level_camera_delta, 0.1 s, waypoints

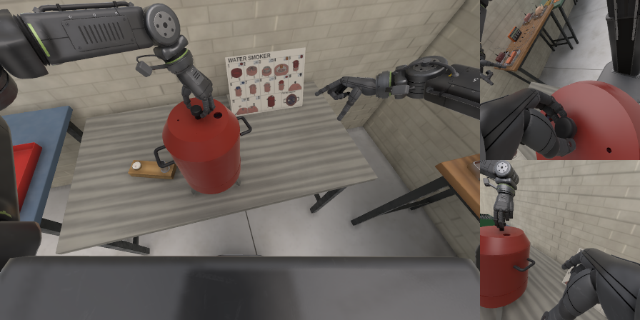R 257 395 421, -55 82 -17, -57 -21 80, 59, tips 13 -9 104, 13 88 104, 5 36 62, -8 34 55, -18 32 50. L -122 388 397, -23 97 8, -91 -25 34, 31, tips 12 -18 105, 21 -61 105, 6 -61 105, -8 -36 47, -18 -35 43. Base. Head 0 59. Camera 817, 0 86 51, 100 0 0

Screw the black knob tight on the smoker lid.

R500500500500500500499t500500500i500500500m500500500r500500500l500500500 L500499499500432500511t500506500i499496500m500495500r500503503l500501503 B500500500 E499500
